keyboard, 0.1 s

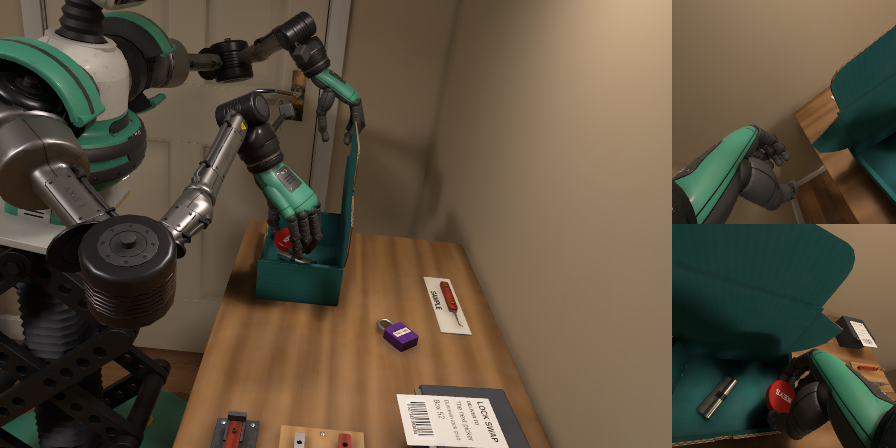R -23 426 824, -5 97 22, 89 15 -43, 41, tips 15 17 124, 21 73 126, 4 74 125, -12 66 122, -28 88 110. L 43 329 1106, 0 100 0, -100 0 0, 30, tips 15 -25 125, 21 -69 125, 4 -69 125, -12 -70 122, -27 -72 110. Base. Camera 532, 5 43 90, 99 -12 0

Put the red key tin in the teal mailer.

R> d1 f6 w23 k1 q3 l1 x15 L> x1
